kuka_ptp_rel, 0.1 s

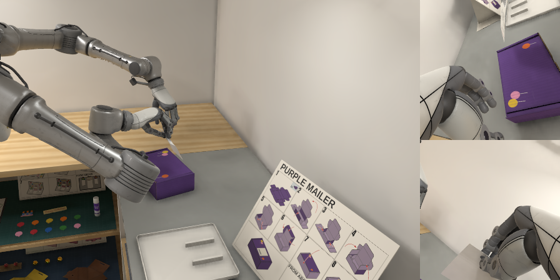R joints 48 38 -83 122 -25 -90 94, 593 -47 244, 61 3 -79, 79 5 61, 0, tips 17 44 133, 24 56 135, 6 56 135, -11 51 131. L joints 65 55 -74 96 88 -50 -17, 672 190 172, -5 13 -99, -39 91 14, 40, tips 14 -23 134, 25 -78 135, 7 -79 135, -11 -79 131. Torso joints 833. Base. Camera 130 -1231 817, 43 80 -43, 89 -46 3

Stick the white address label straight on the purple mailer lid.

R: PTP_REL {A1 -0.23, A2 -2.89, A3 -1.40, A4 -3.69, A5 -2.81, A6 -0.21, A7 1.10}
L: PTP_REL {A1 0.01, A2 0.00, A3 -0.02, A4 0.05, A5 -0.06, A6 0.01, A7 0.08}
